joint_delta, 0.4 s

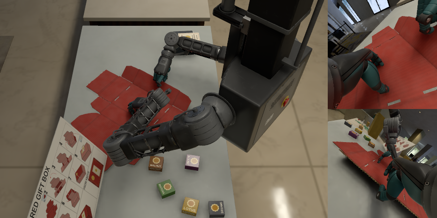R joints 32 20 -29 69 83 -89 -88, 514 -108 53, -6 27 -96, -26 93 27, 20, tips 16 24 103, 16 75 108, 6 43 74, -10 40 66. L joints 52 33 -92 105 14 -74 96, 483 64 17, 2 -6 -100, -99 -16 -1, 72, tips 9 -4 124, 21 -84 126, 3 -97 124, -12 -91 122. Torso joints 388. Base. Camera -321 872 1416, 41 -49 -77, -76 -65 1

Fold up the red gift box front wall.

R527452484463494511512503t499496502i500500500m500500500r500501500 L489503492496490510510486t506497501i500496500m501506501r500500500 T499 B500500500
